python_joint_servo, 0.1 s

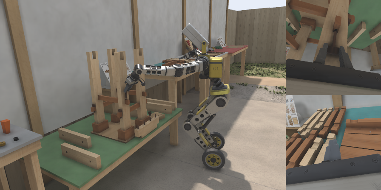R joints -15 79 47 43 -60 72 -68, 386 -739 482, 92 12 -37, 13 -99 2, 0. L joints 89 64 -75 38 -76 71 -45, 564 598 418, 58 -15 -80, 26 97 0, 31. Torso joints 245. Base. Camera -104 2093 846, 33 -90 -28, -94 -32 -5
right.servo_j([-0.256, 1.383, 0.825, 0.746, -1.047, 1.249, -1.190])
right.gripper.move(0.000)
left.servo_j([1.545, 1.115, -1.309, 0.655, -1.330, 1.234, -0.785])
left.gripper.move(0.031)
torso.move(0.245)
base.move(0.000, 0.000, 0.000)

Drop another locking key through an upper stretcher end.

left.servo_j([1.541, 1.106, -1.309, 0.646, -1.330, 1.227, -0.787])
left.gripper.move(0.000)
